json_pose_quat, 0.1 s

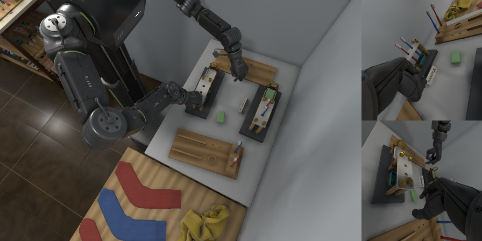R 417 -71 172, 13 -8 -99, 57 82 1, 19, tips 12 16 105, 13 59 105, 5 36 63, -8 34 56, -18 33 50. L 527 152 142, 2 -3 -100, -84 53 -3, 0, tips 17 -37 68, 15 -40 104, 5 -37 62, -9 -34 56, -19 -32 50. Base. Camera 613 -443 978, -25 32 -92, 88 46 -8
{"right": {"position": [0.417, -0.071, 0.172], "rotation": [0.074, 0.299, 0.951, -0.017], "gripper": 0.019, "thumb": [0.012, 0.016, 0.105], "index": [0.013, 0.059, 0.105], "middle": [0.005, 0.036, 0.063], "ring": [-0.008, 0.034, 0.056], "little": [-0.018, 0.033, 0.050]}, "left": {"position": [0.527, 0.152, 0.142], "rotation": [0.004, -0.482, 0.876, -0.017], "gripper": 0.000, "thumb": [0.017, -0.037, 0.068], "index": [0.015, -0.040, 0.104], "middle": [0.005, -0.037, 0.062], "ring": [-0.009, -0.034, 0.056], "little": [-0.019, -0.032, 0.050]}, "base": [0.000, 0.000, 0.000]}

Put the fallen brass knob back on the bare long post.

{"right": {"position": [0.409, -0.011, 0.184], "rotation": [0.093, 0.247, 0.964, -0.021], "gripper": 0.015, "thumb": [0.012, 0.018, 0.104], "index": [0.013, 0.052, 0.104], "middle": [0.005, 0.036, 0.061], "ring": [-0.008, 0.034, 0.055], "little": [-0.017, 0.033, 0.050]}, "left": {"position": [0.550, 0.160, 0.125], "rotation": [-0.001, -0.464, 0.886, -0.003], "thumb": [0.017, -0.037, 0.067], "index": [0.014, -0.039, 0.105], "ring": [-0.009, -0.034, 0.055], "little": [-0.018, -0.032, 0.050]}}
